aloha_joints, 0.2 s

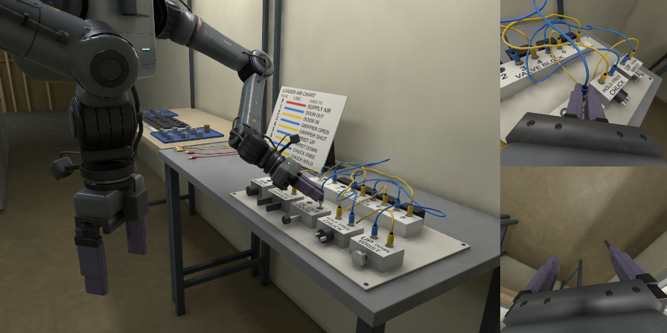R joints -34 97 8 136 -67 -14 136, 261 -383 157, 0 0 -100, 0 100 0, 94. L joints 61 40 -125 106 45 -58 -108, 512 145 87, 86 -10 -50, -12 -99 -1, 11. Torso joints 573. Base. Camera 549 -805 456, -21 93 -30, 97 23 1
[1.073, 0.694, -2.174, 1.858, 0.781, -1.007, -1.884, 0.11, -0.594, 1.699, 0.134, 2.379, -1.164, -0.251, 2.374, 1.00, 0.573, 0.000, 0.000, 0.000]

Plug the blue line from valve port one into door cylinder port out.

[1.027, 0.693, -2.139, 1.832, 0.789, -0.982, -1.910, 0.00, -0.600, 1.702, 0.136, 2.376, -1.158, -0.252, 2.372, 1.00, 0.574, 0.000, 0.000, 0.000]
